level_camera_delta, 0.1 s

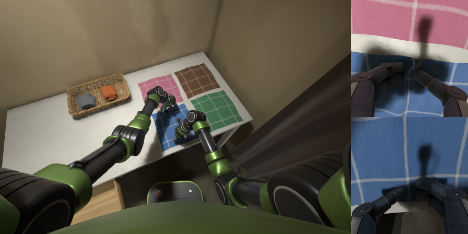R 39 909 330, 1 100 0, 92 -1 39, 16, tips 0 -15 142, 12 18 144, -12 18 144. L -42 909 527, 0 100 0, 92 0 38, 16, tips 0 15 142, 12 -17 144, -12 -18 144. Base. Head -3 62. Camera 1723, 0 88 47, 100 0 0

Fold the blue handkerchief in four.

R500501499500500500486t500507498i500493499m500493499 L500501499500500500486t500492498i500507499m500508499 B500500500
